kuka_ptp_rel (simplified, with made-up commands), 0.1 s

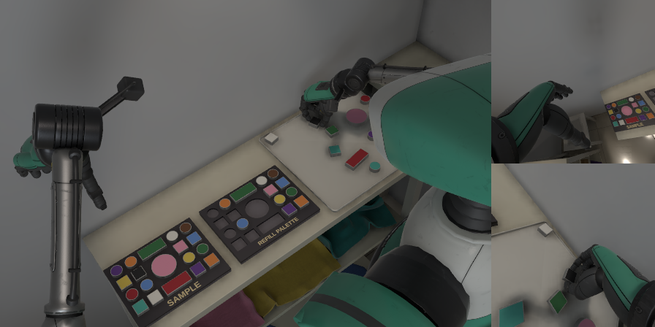R joints 38 58 -50 73 65 -35 2, 554 -405 21, 1 -1 -100, 99 14 1, 13, tips 15 27 124, 15 68 125, 6 43 73, -10 40 66, -21 39 59. L joints 94 61 -56 107 74 -96 40, 499 261 470, 0 0 -100, -100 0 0, 96, tips 15 12 123, 21 -106 124, 4 -106 125, -13 -107 122, -28 -104 102. Torso joints 302. Base. Camera -58 442 1096, 47 -44 -77, -74 -67 -7

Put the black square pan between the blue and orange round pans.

R: GRIP(0.0)
R: SET_thumb({thumb_x 0.3, thumb_y 3.3, thumb_z -0.6})
R: SET_index({index_x 0.9, index_y -2.9, index_z -0.6})
R: SET_middle({middle_x 0.0, middle_y -0.1, middle_z -1.1})
R: SET_ring({ring_x -0.2, ring_y 0.0, ring_z -1.0})
